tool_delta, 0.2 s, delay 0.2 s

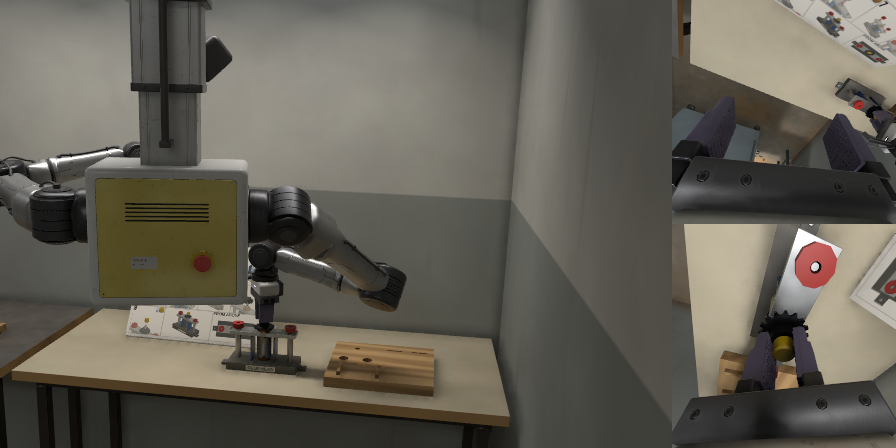R -174 615 1716, -1 100 0, -38 -1 92, 22. L -530 376 1806, 0 100 0, 99 0 12, 94. Base. Camera 760, 1 20 98, 100 -3 0

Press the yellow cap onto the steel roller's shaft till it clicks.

R500499503500500500478 L500500500 B500500500
